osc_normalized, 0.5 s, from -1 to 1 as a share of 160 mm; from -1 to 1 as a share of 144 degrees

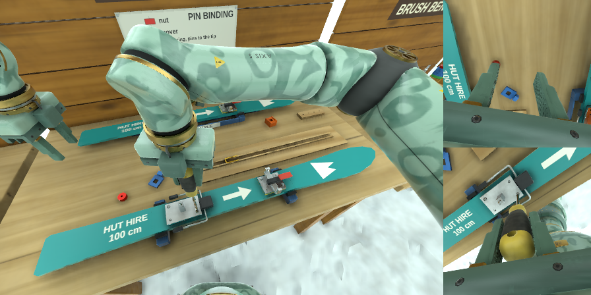R 328 67 213, 0 -1 -100, -7 -100 1, 32. L 428 391 195, 0 1 -100, 100 2 0, 46. Base. Head 0 49. Camera 153 0 507, 66 0 -75, 0 -100 0

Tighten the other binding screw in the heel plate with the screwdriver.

[-0.012, -0.020, 0.019, -0.001, -0.006, -0.166, 1.00, 0.000, 0.000, 0.000, 0.000, 0.000, 0.000, 0.16, 0.000, 0.000, 0.000, 0.000, 0.000]
